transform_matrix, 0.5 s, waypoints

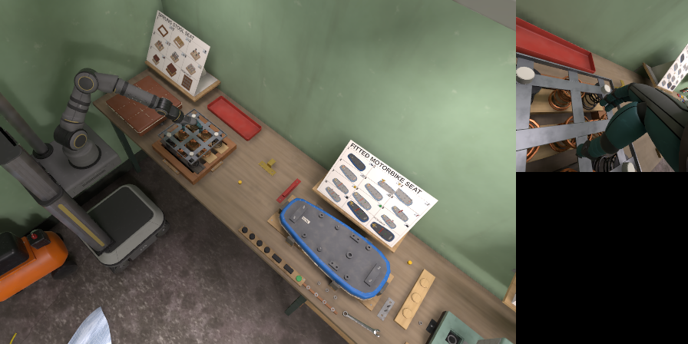R 509 -258 169, 0 0 -100, 71 -71 0, 66, tips 13 0 105, 18 79 105, 4 79 105. Base. Camera -81 -1121 1515, 41 29 -86, 67 -74 7
matrix: 0.707 0.707 0.003 0.509 0.707 -0.707 0.004 -0.258 0.005 0.000 -1.000 0.169; gripper: 0.066; thumb: 0.013 0.000 0.105; index: 0.018 0.079 0.105; middle: 0.004 0.079 0.105
base: 0.000 0.000 0.000

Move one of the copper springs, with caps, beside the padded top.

matrix: 0.701 0.713 0.003 0.510 0.713 -0.701 0.003 -0.258 0.004 -0.001 -1.000 0.107; gripper: 0.067; thumb: 0.013 0.000 0.104
